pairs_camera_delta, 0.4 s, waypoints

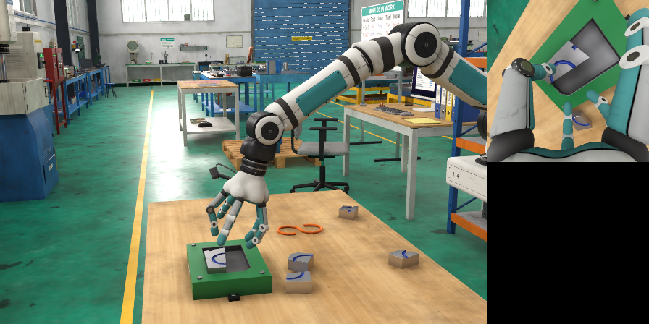R -20 166 1197, -26 96 13, 96 26 9, 70, tips 0 -43 146, 109 -35 132, 25 35 146, -26 35 146, -108 -35 133. Base. Camera 520, -2 -98 -21

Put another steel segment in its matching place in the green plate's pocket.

position x=+128 y=+3 z=-45 rotation rx=-4.8 ry=+3.5 rz=+1.6 grip=+1 thumb thumb_x=+0 thumb_y=+0 thumb_z=+0 index index_x=+3 index_y=-1 index_z=-3 middle middle_x=+0 middle_y=+0 middle_z=+0 ring ring_x=+0 ring_y=+0 ring_z=+0 little little_x=-5 little_y=-1 little_z=-4 | base forward=+0 left=+0 turn_left=+0.0
